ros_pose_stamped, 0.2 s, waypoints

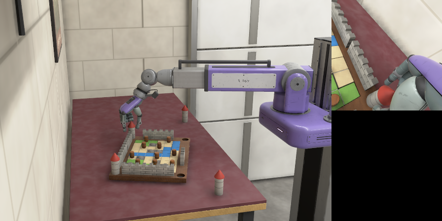R 702 -167 71, -6 -1 -100, 98 20 -6, 23, tips 15 18 122, 15 76 123, 7 36 85, -9 31 77, -17 32 68. Base. Camera 910 1408 672, -21 -92 -32, -97 23 -1
pose: {position: {x: 0.7017, y: -0.1667, z: 0.0714}, orientation: {x: -0.632, y: -0.774, z: 0.024, w: 0.020}}
gripper: {position: 0.0225}
thumb: {thumb_x: 0.0153, thumb_y: 0.0185, thumb_z: 0.1218}
index: {index_x: 0.0155, index_y: 0.0762, index_z: 0.1232}
middle: {middle_x: 0.0067, middle_y: 0.0358, middle_z: 0.0849}
ring: {ring_x: -0.0087, ring_y: 0.0312, ring_z: 0.0774}
little: {little_x: -0.0175, little_y: 0.0316, little_z: 0.0678}
base: {forward: 0.0000, left: 0.0000, turn_left: 0.000}

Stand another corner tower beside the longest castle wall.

pose: {position: {x: 0.7021, y: -0.1673, z: 0.1005}, orientation: {x: -0.632, y: -0.774, z: 0.019, w: 0.025}}
gripper: {position: 0.0233}
thumb: {thumb_x: 0.0153, thumb_y: 0.0182, thumb_z: 0.1220}
index: {index_x: 0.0158, index_y: 0.0765, index_z: 0.1227}
middle: {middle_x: 0.0062, middle_y: 0.0363, middle_z: 0.0865}
ring: {ring_x: -0.0088, ring_y: 0.0313, ring_z: 0.0776}
little: {little_x: -0.0176, little_y: 0.0327, little_z: 0.0706}
base: {forward: 0.0006, left: -0.0002, turn_left: 0.000}
